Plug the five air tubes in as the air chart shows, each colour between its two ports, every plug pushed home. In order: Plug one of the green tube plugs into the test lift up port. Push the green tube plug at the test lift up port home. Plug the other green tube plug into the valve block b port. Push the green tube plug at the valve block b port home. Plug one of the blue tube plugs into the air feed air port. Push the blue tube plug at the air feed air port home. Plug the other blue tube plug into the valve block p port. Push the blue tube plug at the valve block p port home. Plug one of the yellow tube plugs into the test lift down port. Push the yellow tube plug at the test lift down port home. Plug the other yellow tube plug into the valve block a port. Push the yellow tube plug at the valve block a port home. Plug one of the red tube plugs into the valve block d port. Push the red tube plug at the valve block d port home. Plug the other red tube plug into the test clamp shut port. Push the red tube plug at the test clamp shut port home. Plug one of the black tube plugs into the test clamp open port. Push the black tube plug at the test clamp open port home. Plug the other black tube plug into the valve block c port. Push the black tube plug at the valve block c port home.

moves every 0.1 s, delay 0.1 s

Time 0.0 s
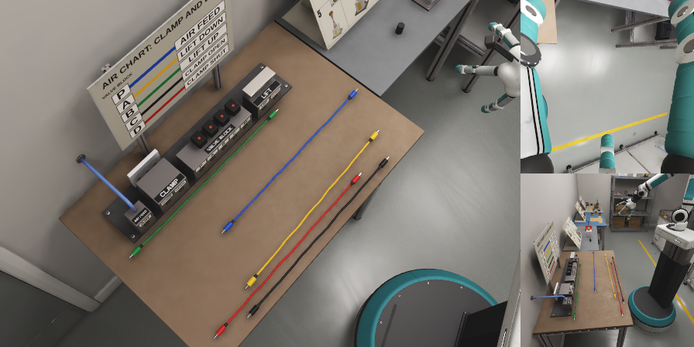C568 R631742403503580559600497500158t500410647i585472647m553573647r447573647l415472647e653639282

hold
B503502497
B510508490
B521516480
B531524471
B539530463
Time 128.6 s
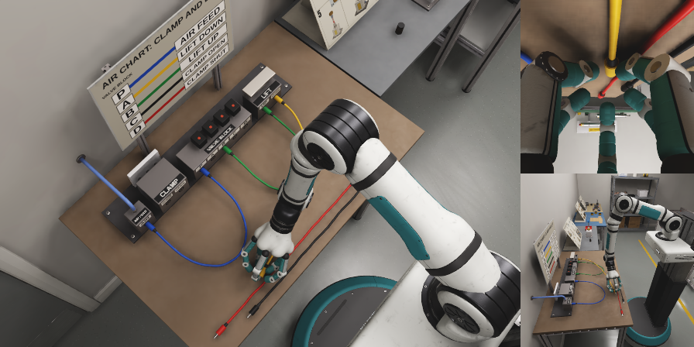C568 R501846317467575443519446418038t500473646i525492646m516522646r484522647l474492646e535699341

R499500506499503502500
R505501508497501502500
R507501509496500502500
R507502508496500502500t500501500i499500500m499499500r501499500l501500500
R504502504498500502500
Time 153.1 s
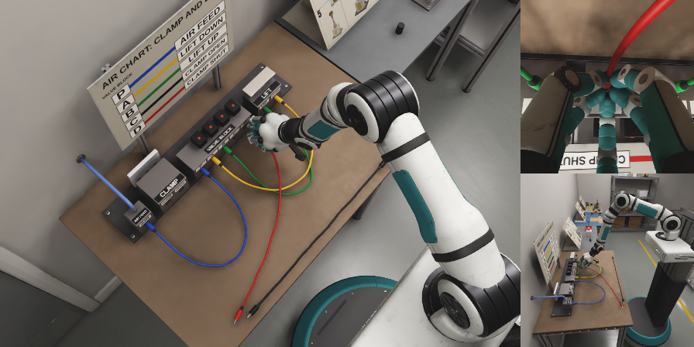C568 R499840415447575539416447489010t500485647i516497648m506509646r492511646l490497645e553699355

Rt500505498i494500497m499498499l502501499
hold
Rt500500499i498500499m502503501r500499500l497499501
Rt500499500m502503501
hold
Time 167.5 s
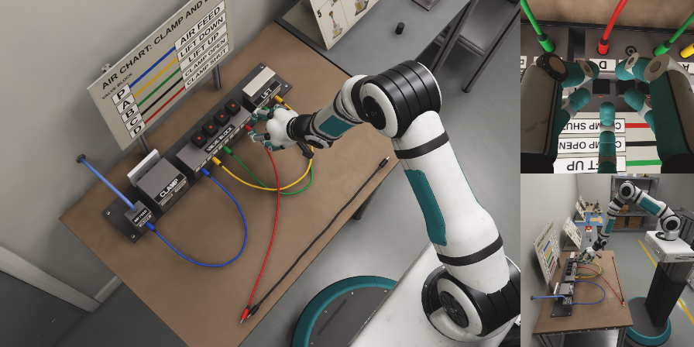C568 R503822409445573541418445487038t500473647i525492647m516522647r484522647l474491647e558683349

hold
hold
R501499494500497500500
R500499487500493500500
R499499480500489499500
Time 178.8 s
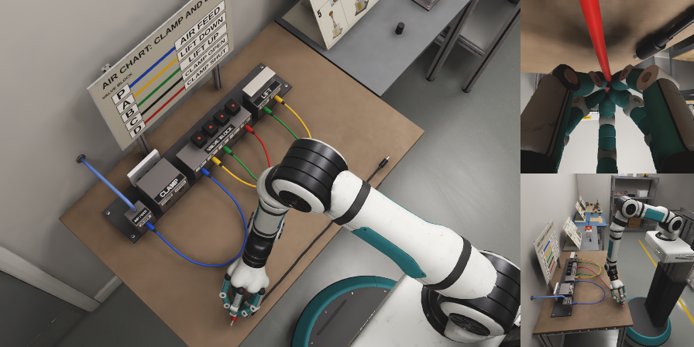C568 R486843292471569434531441425007t500487646i515498645m506507644r493509644l491496644e522700324

R497489509498507501500t500503498m499499499
R495487513499511501500i494499498
R494486515499513501500r501498499l501501500
R493488517499515501500t500503499
R492489518499517501500
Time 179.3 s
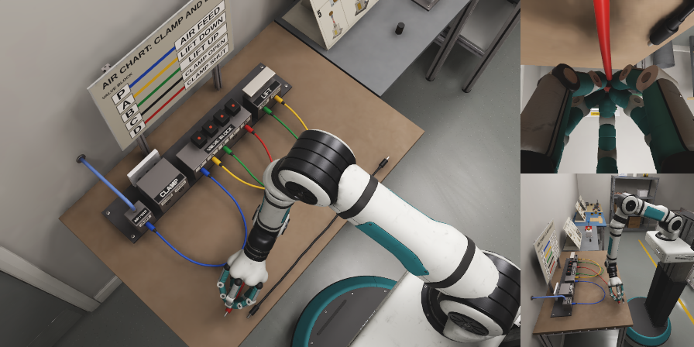C568 R484838297461567437521440423008t500486646i516498646m506507644r493509644l490496644e525696326

R491491518499518500500r501499499
R491492518500518500500
R492494519500518501500
R493495518500518501500r502498499
R492495518500518500500
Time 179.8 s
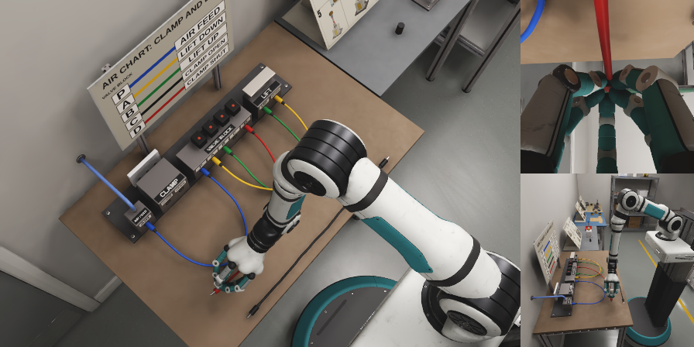C568 R478834308442566453495439421008t500486646i516498646m506507644r493510644l490496645e528692328

R491496518500518500500
R491497518500518500500
R492497517501517500500
R492497517501518500500m499499500
R492498518500518500500
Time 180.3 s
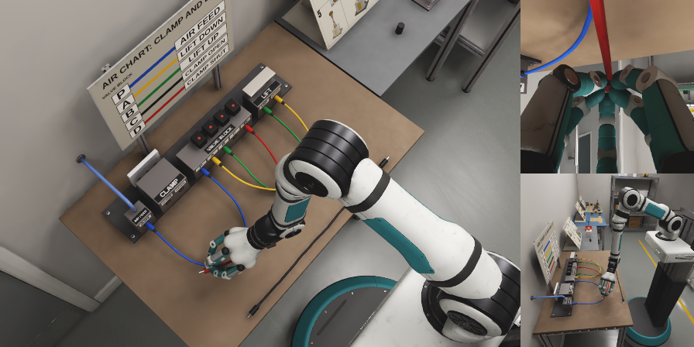C568 R472832318430567475469439427008t500486646i516498646m506508644r493510645l490496645e528690326

R492499518500518499500t500504498i493499497m498498499r502497498l503501498
R491499518500518499500i494499498r502498499l502501499
R490499517501518500500i492499497r502497498l503501498
R490500518501518499500t500505498i492500496m497497498r503496498l503502498
R490501518500518499500
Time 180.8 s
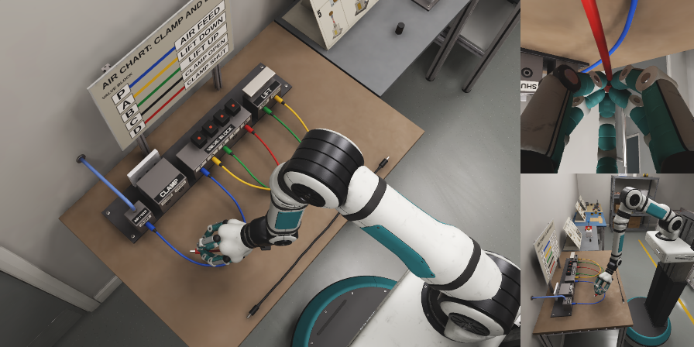C568 R466832329426567500446440442007t500486646i516498646m506507645r493509645l490496645e526689322

R490501518500518499500
R490502518500518499500t500505497i490500496m497496497r504496497l505502498
R490502518500518499500t500506497i489500495m496495496r504494496l506502497
R489503519500518498500t500507496i488501494m495494495r505493495l507503496
R488504519500518498500t500508496i487501493m495493495r506493495l508503495
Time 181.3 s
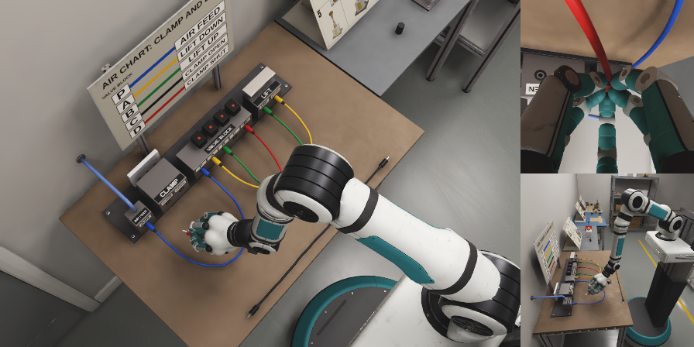C568 R460834340431569523428441464006t500487646i515498646m505507644r493509645l491497644e522691316

R488505519500517498500
R488506519499516498500
R488506517499514498500t500505497i490500495m496496497r503496497l504502497
R489506514499512498500i492499496m497497498r502497498l502502498
R492506510499509498500
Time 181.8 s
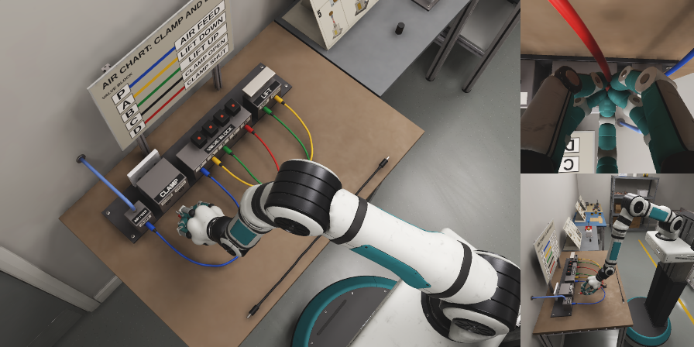C568 R453838351445572542418444490006t500487646i515499646m505507644r494509644l492497644e517697312

R495504507499505499500
R498502503t500505498
R501500501500501500500
hold
R501498500
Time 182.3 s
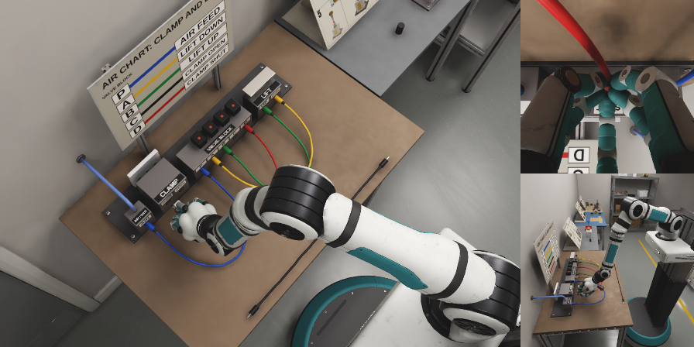C568 R450840354450574545416445496006t500487646i515498646m505507644r493509645l491497644e517699312

R500498501
R498499503
R496499506
R496499506
R497499505
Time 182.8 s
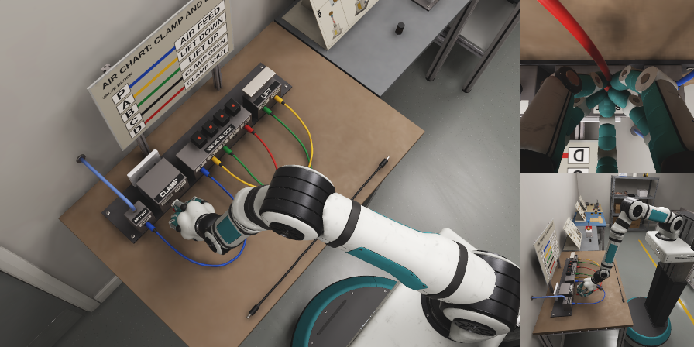C568 R449840355450574545417445497006t500487646i515498646m505507644r493509645l491497644e517699313

R499499503
R499499502
R499499502
R499498502
R499498502
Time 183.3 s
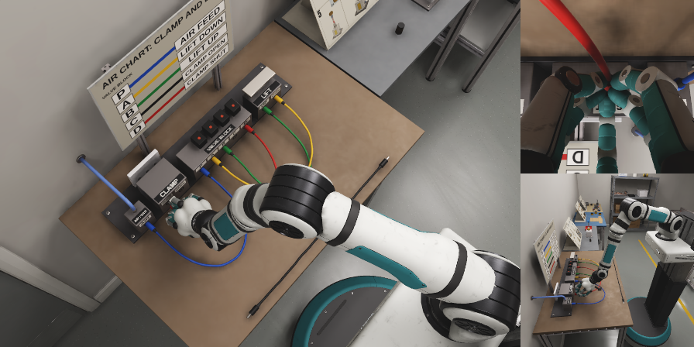C568 R447840357450574545416445497006t500487646i515498646m505507644r493509645l491497644e517700313

R498498503
R498499503
R497499503
hold
hold
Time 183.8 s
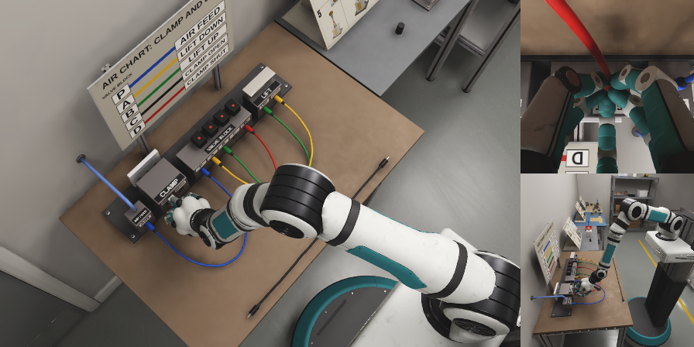C568 R446840358450574545416445497006t500487647i515498646m505507644r493509645l491497644e517701314

R500498501
hold
hold
R499498502
R498498503
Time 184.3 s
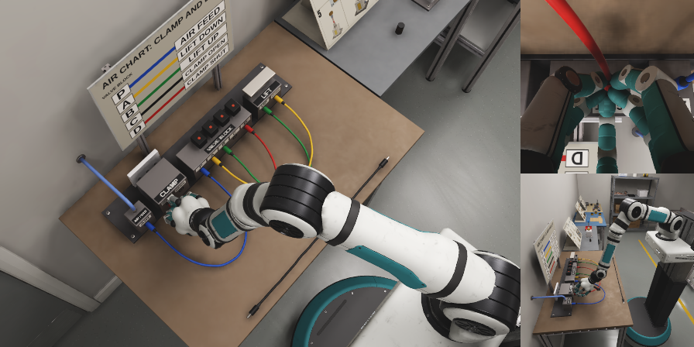C568 R446840358450574545416445497006t500487647i515498646m505506644r493509645l491497644e517701314

R497498504
Rt500505497i491500496
Rt500502498i495499498m500501500r501499499l500501500
R499497501t500496499i501497499m504507501r497505501l493498501
R500498500t500492500i506496500m507511502r494509502l488497502
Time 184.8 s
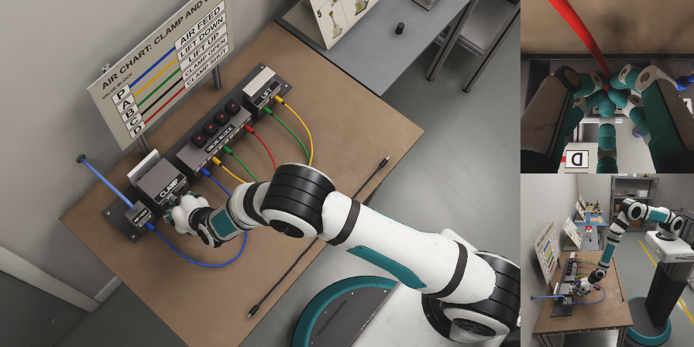C568 R446840358450574545416446497008t500486646i516497646m506507644r493510645l490496644e517701314

Rt500492500m507510502l489497502
R502501498t500493501i506497501m505507502
R502502497t500500501i501499501m501501501r500500501l499500501
R502503498t500502500i499500500r501499500
R502502499i497501500m499499500
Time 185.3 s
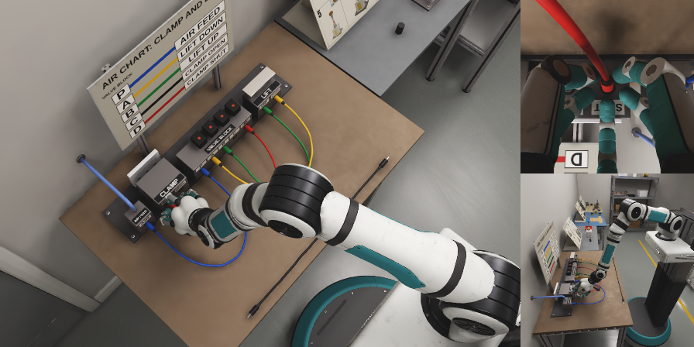C568 R445841358450574545416445497027t500478647i521493647m513517647r488517647l480494647e516702314

Rl501500500
hold
Rt500502500m499499500r501498500l502500500
Rt500505500i496501500m497496500r503496500l505501500
Ri495502500l505502500
Rt500505500m497496500r503496500l505502500
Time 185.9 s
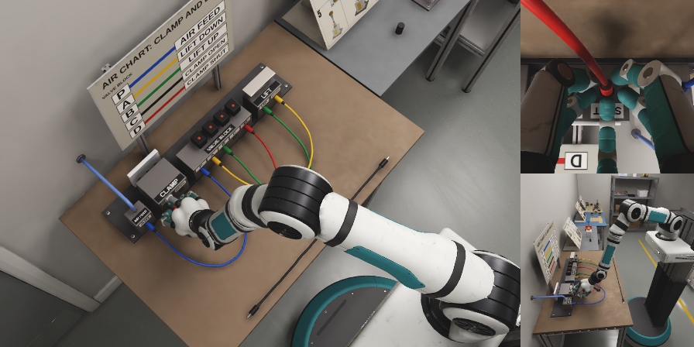C568 R446841357450574545416445497020t500482647i518494647m511515647r490514647l483494647e516702314

Rt500501499i498501499m499498499r501498499l502501499
Rt500507497i492502496m495493496r505493496l508503496
Rt500512494i485505491m491487491r510487491l514505491
Rt500514493i481506489m489486490r512484489l517505490
Rt500513493i482505489m491488491
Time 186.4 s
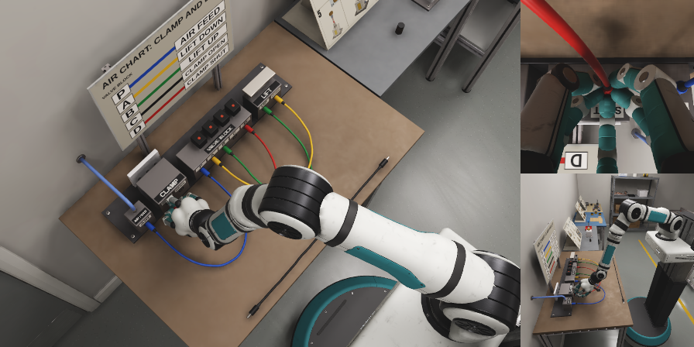C568 R446841357450573545417445496011t500485646i514496646m507509645r491512646l490497645e516702314

R500499501
R499499502
R498499504
R496499505
R494499507
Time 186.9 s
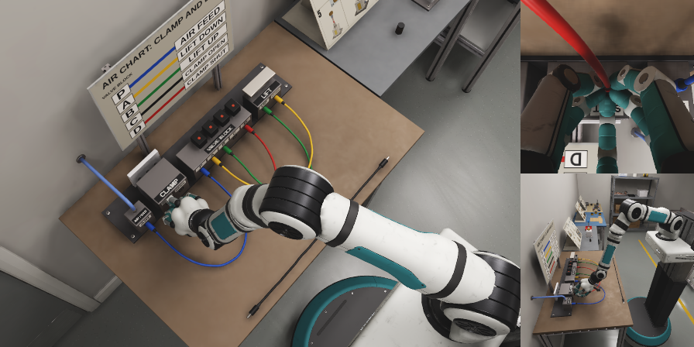C568 R445841358450573546417445496008t500486646i514497646m506508644r493510646l491496644e516702314

R493498508
R493499507
R493499507
R494500507
hold
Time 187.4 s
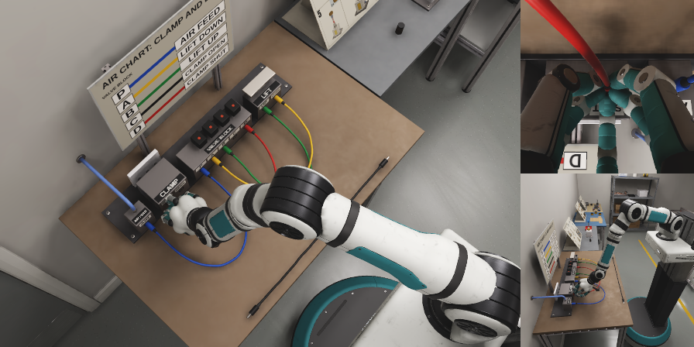C568 R444841359450574545416445497007t500485647i514496646m506507644r494509645l492495644e516702314

R496500505
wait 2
R498500503
R500500502
R501500500
R502500499r509488490
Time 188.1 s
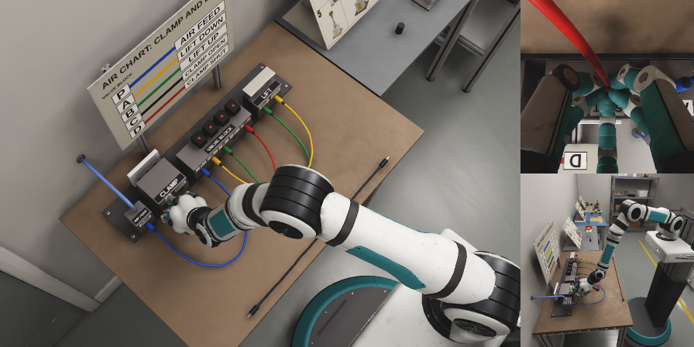C568 R444841359450574545417445496007t500485647i514496646m506507644r494509645l492495644e516702314

Rt500510494i486503492m494494495r506491493l508505494
Rt500503498i495500498m499501500r501499499l499502500
R502499499t500497499i503498500m505508502r496506501l491499502
Rt500496500i504497501m505509503r495507502l490498503
R502499500t500496500i504497500m506509503r496505501l490498502
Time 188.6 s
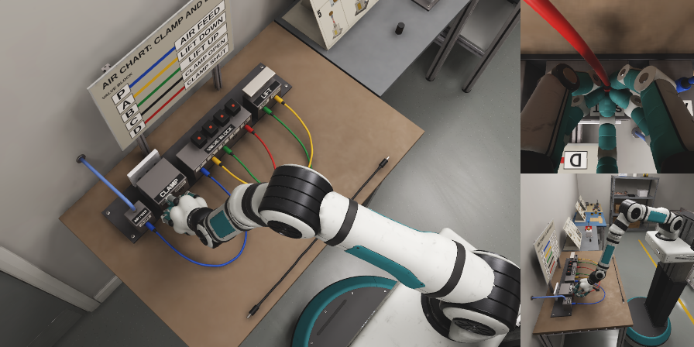C568 R444841359450573546417445496011t500484647i515497646m507509644r493510645l490496645e516702314

Rm503504501l495499501
R503497499t500496500i504498500m503504500r496505500l496499500
R504496498t500498500i502499500m501501500r497504501l499499500
R505494497t500496500i504499500m502503500r496505500l496498500
R506490496t500495500i506498500m503504500r496505500l494498500
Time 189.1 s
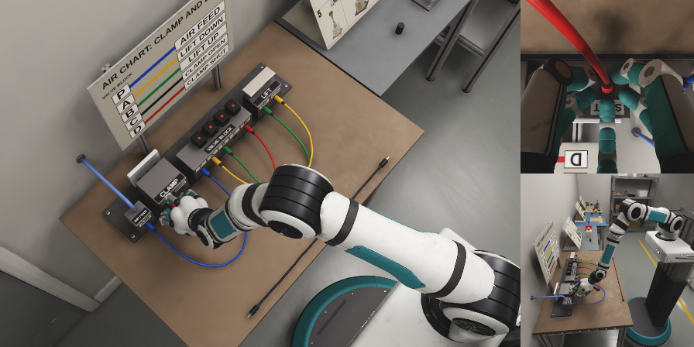C568 R445840358450574545416445497028t500478646i520493646m513517646r487518646l480493647e516700314

R508483494t500495500m503504500r497504500
R510475492
R512464490
R513459490
R509472494
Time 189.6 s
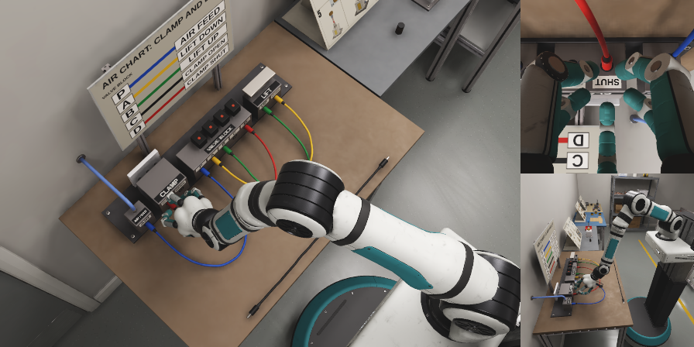C568 R449829354450573545417445497038t500473646i526491646m516521646r484522646l474492646e520690311

R504490498
hold
hold
R505499497500496500500
R509498493500492500500
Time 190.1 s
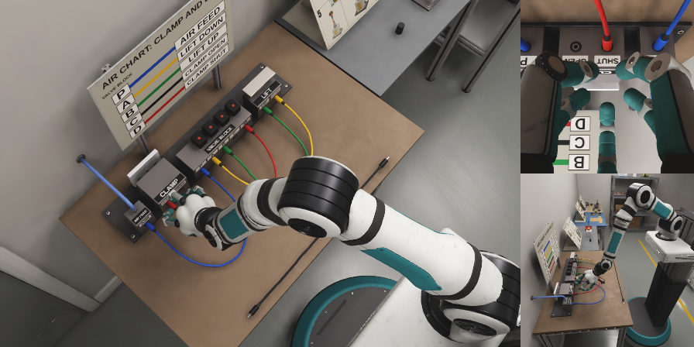C568 R451822352449574545416445496038t500473646i526491646m516522646r484522646l474492647e523683309

R512498489499489499500
R515499486499487499500
R518500484500484500500
R519500482500482500500
R521501481499481500500
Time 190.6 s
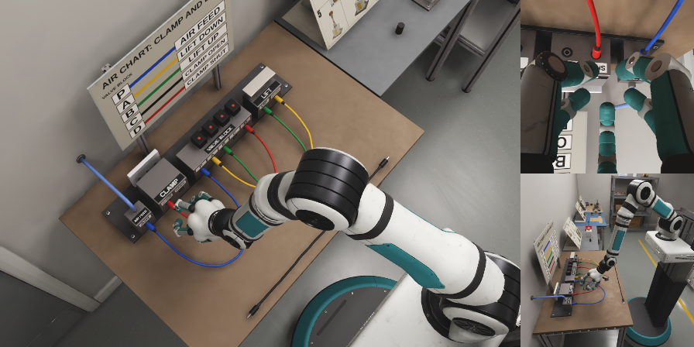C568 R458822344441574531419446475038t500473646i526491646m516522646r484522646l474492647e527679312

R521501480499481501500
R521501480500481501500
R521501479500481501500
R521501479500481501500
R522502480500482501500
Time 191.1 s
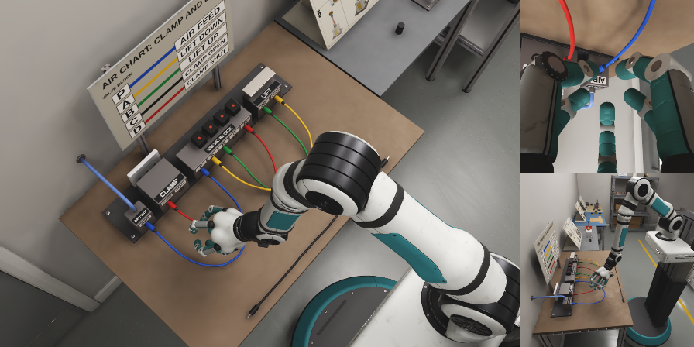C568 R469823333433574508433446449038t500473646i526491646m516522646r484522646l474492647e531677317

R522503480499482501500
R522503479499481501500
R522503479500481502500
R522504479499481502500
R523505479499481501500
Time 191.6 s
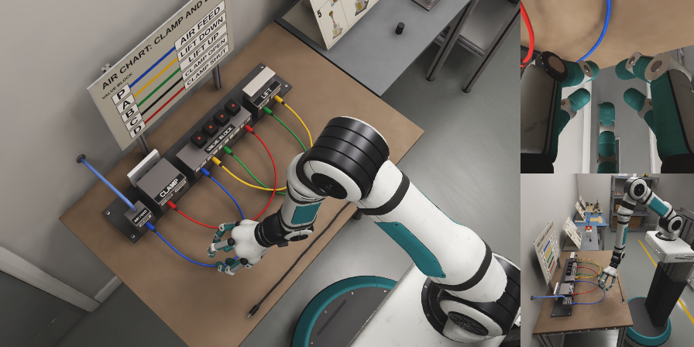C568 R480825320433572485456444429038t500473646i526491646m516522646r484522646l474492647e533679324

R523506479499482501500
R522507479499482502500
R522508479499481502500
R523510479499481501500
R523512479499482501500
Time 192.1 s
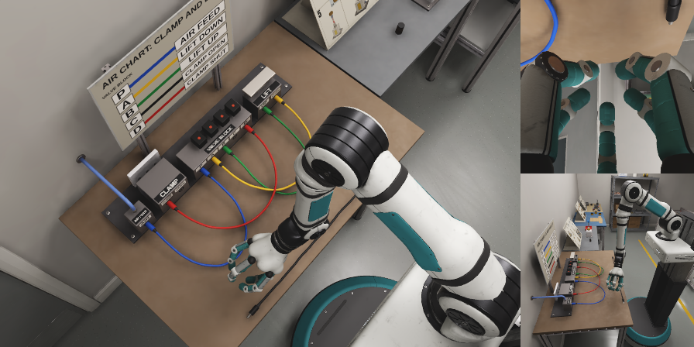C568 R492829308441570461484443420038t500473646i526491646m516522646r484522646l474492647e534684330

R520512481499484501500
R517513484499487501500
R513512488499491501500
R509510492499494500500
R506505496500496500500
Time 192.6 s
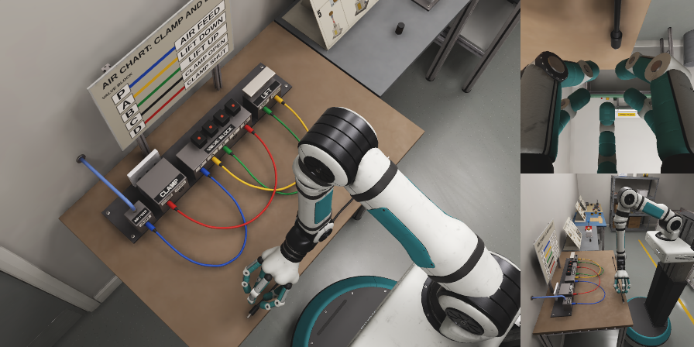C568 R501836299450569447504441419038t500473646i526491646m516522646r484522646l474492647e532691333

R503501498
R502499500500500500500
hold
R501499500
hold
R500503499
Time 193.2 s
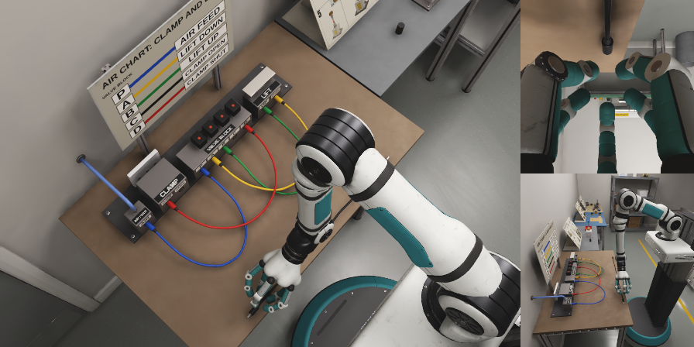C568 R502837298452569446507441419038t500473646i526491646m516522646r484522646l474492647e531692333

R499509498
R498514496
R497517495
R498516496
R499511498
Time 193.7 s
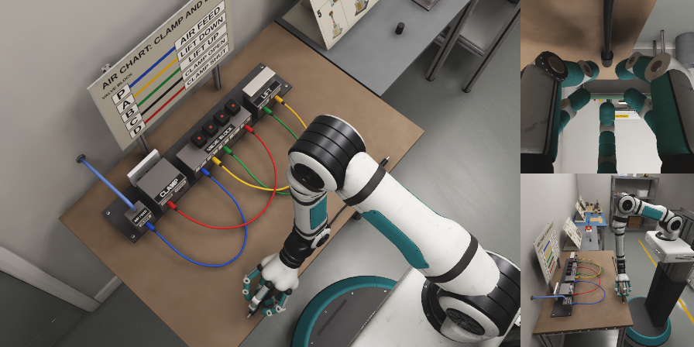C568 R500844296452569446507441420038t500473646i526491646m516522646r484522646l474492647e527700333

R500506499t500503500i497501500m498498500r502498500l503501500
R500504499t500503499i497501499m498497499r502497499l504501499
R500503498t500506497i491503496m494492496r506492496l509503496
R499502497t500502500i499501500m499499500r501499500l502500500
R499502498t500502501i498501501m499498501r501498501l502501501
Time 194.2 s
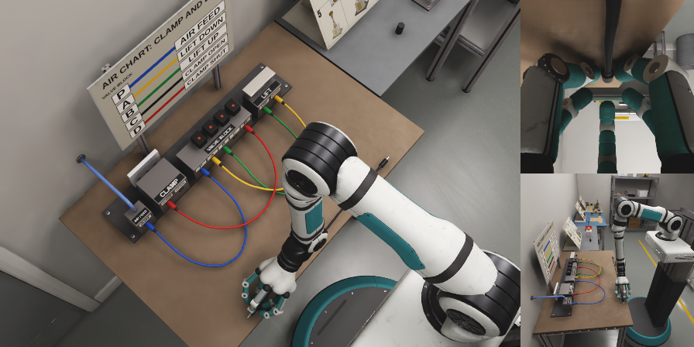C568 R499848295452569446507441419031t500476645i523492645m513519645r486519645l478493645e526703332

R500502499t500501502i500500502m500500502r500500502l500500502
R501502500t500503501i498500501m499498501r502498501l503501501
R501502500t500503500i497500500m498497500r502497500l504501500
R501502500t500503501i497500501m497496500r503496500l505502500
Rt500503501i497500501m497496500r503496500l505502500
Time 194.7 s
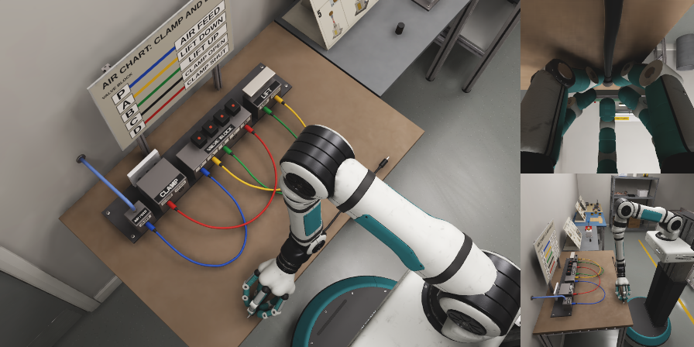C568 R499849295452569446507441419023t500482646i519495646m512516647r488516647l481494647e525704332

R501498500t500501499i497499498m497496497r503496497l505502497
R501495500t500506496i489501494m493491493r507491493l511503493
R501489500t500510493i484503490m491488490r509488490l514505490
R501482500t500506497i491501496m496494497r504494497l507502497
R502484500t500503499i494499498m499499500r501498500l501501500
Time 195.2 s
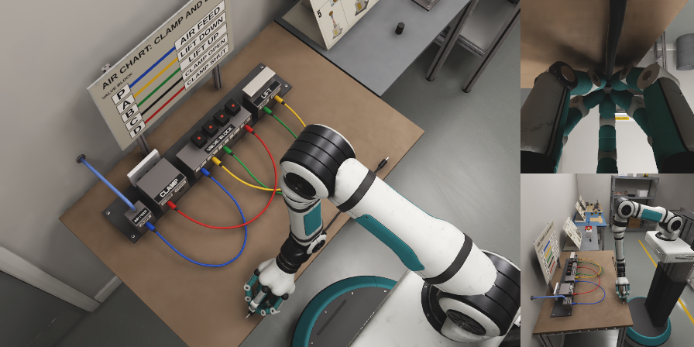C568 R499847295452569446507441419007t500486644i515498644m506508642r494509642l491496642e526702332

R501492500
Ri493499497l502502499
R501499500t500504498m498498499
hold
R500495503i494499497m499499499l501501499
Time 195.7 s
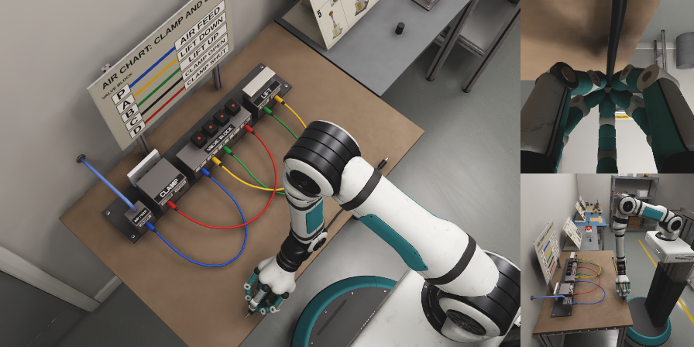C568 R499843295452569446507441419008t500485645i515498645m506508643r493509643l491496643e527698331

R497487508499502501500t500503499i494499498m499500500r501499500l501501500
R493481515498505502500i495499498l500501500
R487478523498507503500t500502499
R482478529498511502500t500503499
R478481534498515502500r501499499
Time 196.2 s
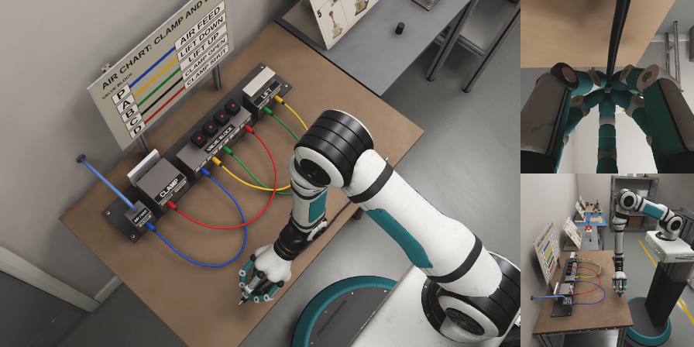C568 R493834305444566450499439421009t500485646i516498645m507509644r493509644l490496644e532691333

R477485535499517502500i495498498
R478490534499518501500m499500500
R480493531500519500500
R481496529500519500500i494499498m499498499r502498499l502501499
R483497527500518500500t500504497i493499497m498497498r502497498l503502498
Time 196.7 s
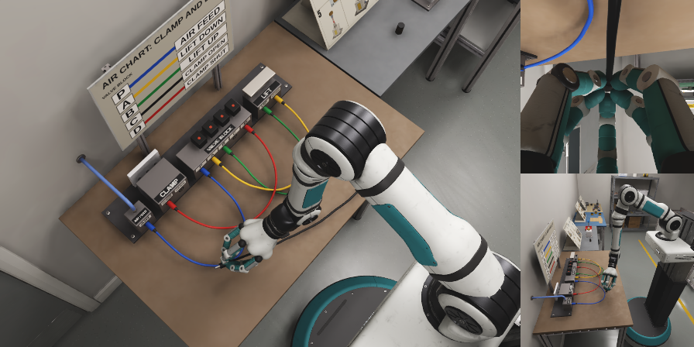C568 R480829323429564470474438426009t500485646i516498645m507509644r493510644l490496644e535687333

R485498525501518500500t500505498i492500497m497496498r503496498l504502498
R487499524501519500500t500506497i491500496m496496497r504495497l505502497
R488499522501519500500t500507497i490500495m496495497r504494496l506502497
R490499521500518499500t500507496i489500494m496495496r504494496
R491500519500518499500
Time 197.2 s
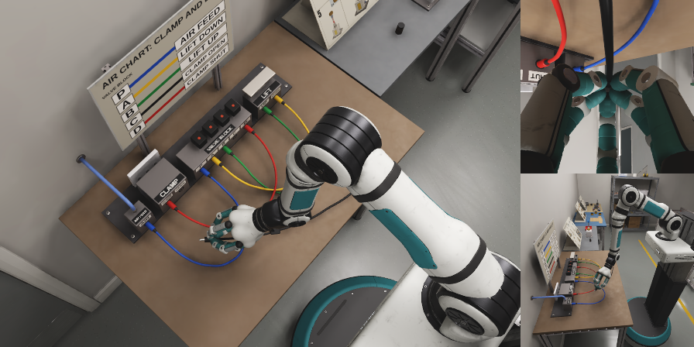C568 R472829337424565496450438439007t500487645i515499645m506508643r494508644l492496643e532687330

R491501519501519499500i489500495l505503497
R492501518501519499500
R493502517500518499500
R493503517500518499500t500504498i493499497m498498499r502497498l502502499
R493504518500518498500t500503499i494499498m499499500r502498499l501501500
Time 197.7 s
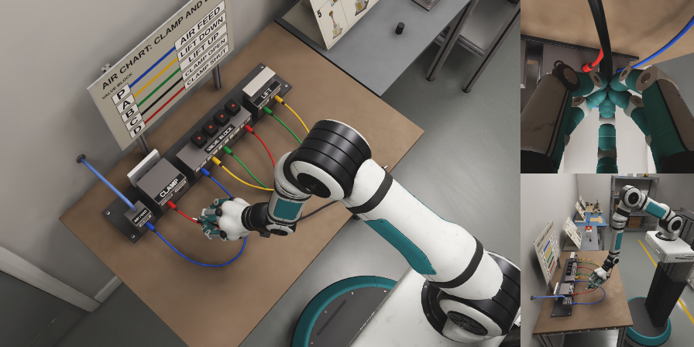C568 R467830347428567519433439458006t500487645i515499645m506507643r494508644l492496643e529688326

R492505518500518498500
R491507518499518498500
R490510518499518497500
R490512517498516496500
R491511516498513497500t500505497i492499496m498497498r503496498l503502498
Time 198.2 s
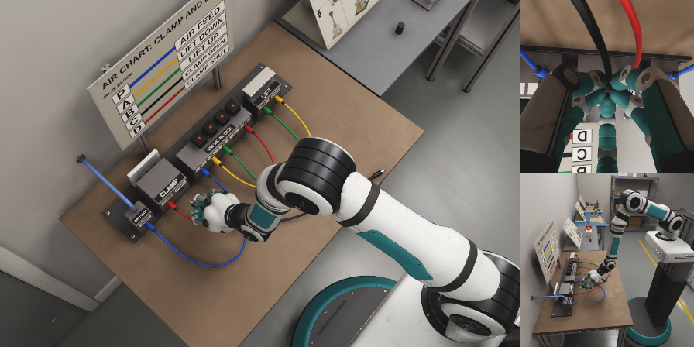C568 R462836358443571541419443486008t500486646i515498646m506508644r493509644l491496644e522693320

R492510513498510497500
R494507509499506498500
R497504505499503499500
R499501502t500504498i493499497m498498499r502498498l502501499
R501499501500501500500t500503499i495499498m499500500r501499499l500501500
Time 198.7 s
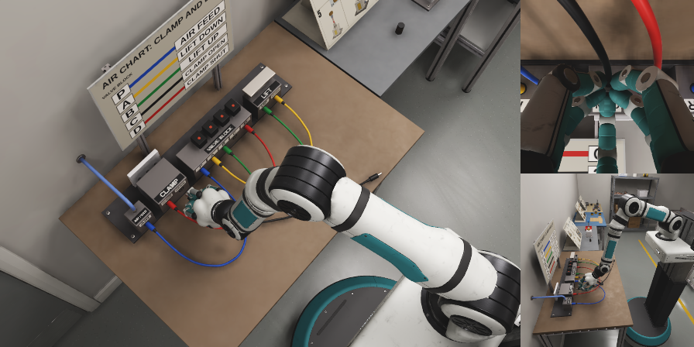C568 R458840363449574545417445496007t500486646i515498646m506508644r494509645l491496644e521697320

hold
hold
R498500503i494499498m499499499l501501499
R496500506
R496500506
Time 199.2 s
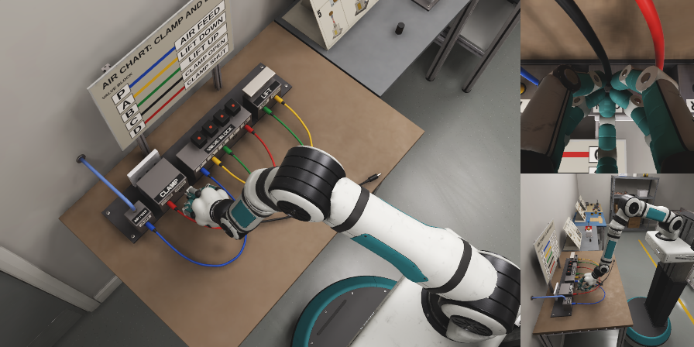C568 R458840364450574545416445496009t500486646i515498646m506508645r493510645l491496644e520697320

R497499505
R498499503
R499498503
R499498502
R498498502
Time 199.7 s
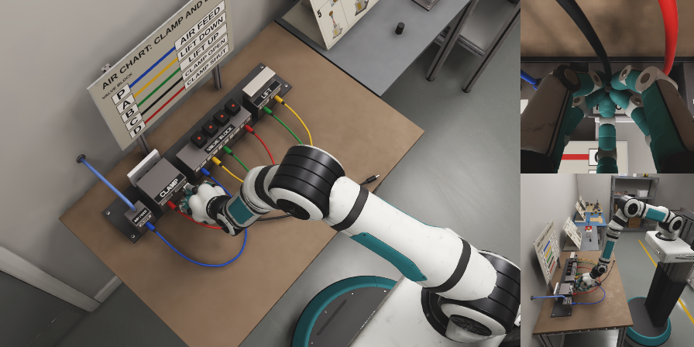C568 R456840366450574545416445496009t500486646i515498646m506509644r493510645l491496644e520699321

R498499502
R498499502
R498498503t500504498i493499497m499498499r502497499l502501499
R498498503t500505497i492500496m498497498r503496497l503502498
hold
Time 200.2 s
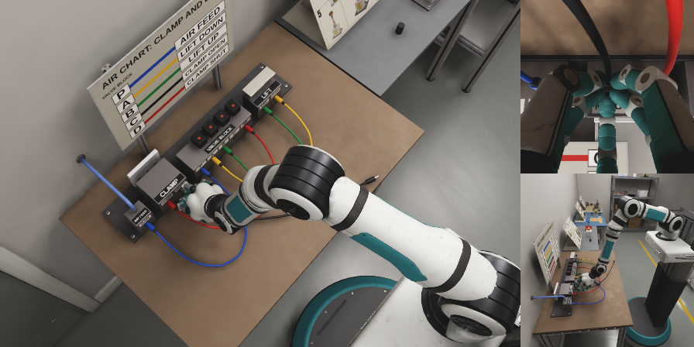C568 R455840367450574545416446497008t500486646i515498646m506508644r493509645l491496644e520699321

hold
hold
R498498503
R496498504l503502499
R496497504
R498498503
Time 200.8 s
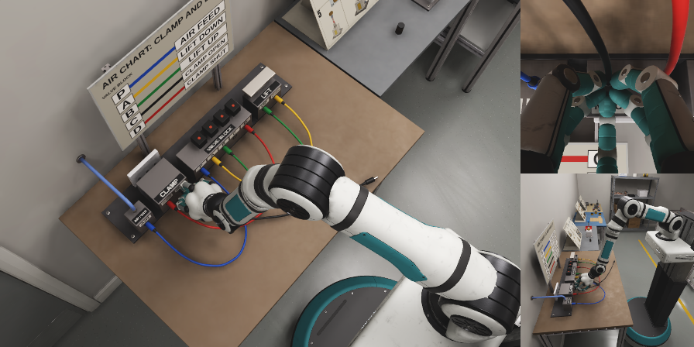C568 R454840367450574545416446497008t500486646i515497646m506508644r494509644l492496644e520699321

R499498502t500502499i495499498m500501500r500500499l499501500
R500498501t500496499i501497499m504506501r496505501l492498501
Rt500493500i505496500m506510502r494508502l488497502
R501499500t500493500i506496500m506509502r494508502l488497502
R503501498t500494501i506497501l492498502
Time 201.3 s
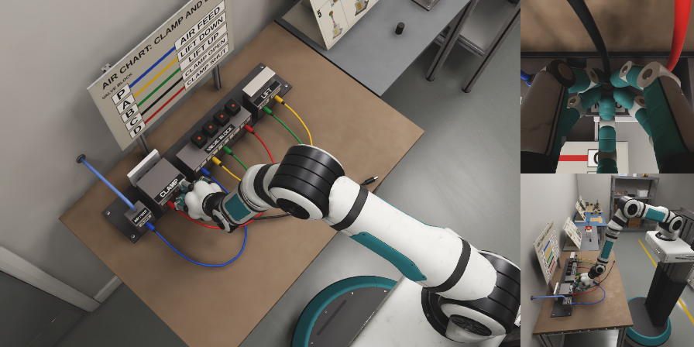C568 R453840368450574545416445496020t500481646i518495646m510514645r490514645l484495645e520699321

R503503497t500499501i502499501m501501501r499501501l499500501
R502503498t500505499i495502498m497496498r504495498l506502498
R502502499t500502500i499500500m499500500r500499500l501500500
Rt500502499i499501499m499499499r501499499l502500499
Rt500500501i500500501m501501501r499501501l498499501
